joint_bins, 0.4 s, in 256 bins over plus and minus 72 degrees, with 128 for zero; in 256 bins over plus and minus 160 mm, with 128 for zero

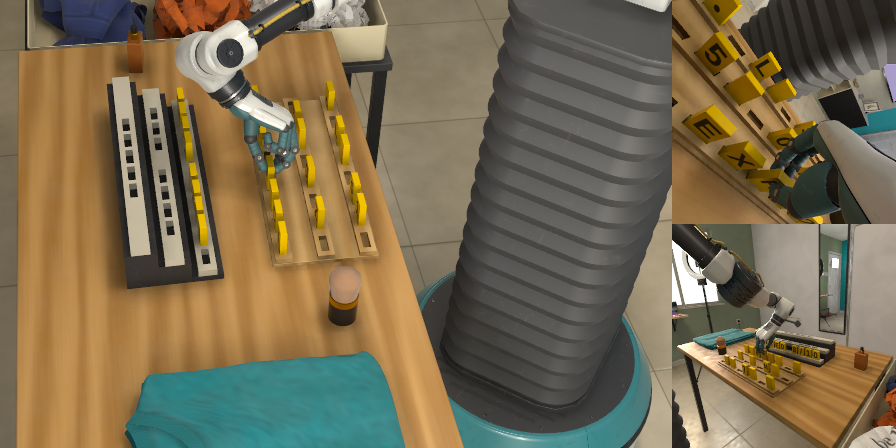R joints 16 38 60 72 -104 -152, 347 -431 61, 28 22 -93, -63 78 -1, 6, tips 15 36 124, 24 57 125, 7 57 125, -10 40 61, -21 40 55. Torso joints 448. Base. Camera 1541 267 1322, -64 -30 -71, -48 87 6

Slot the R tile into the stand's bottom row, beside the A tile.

122 135 144 140 128 141 0 128 128 128 128 128 128 128 128 128 128 129 125 128 128 126 128 128 128 128
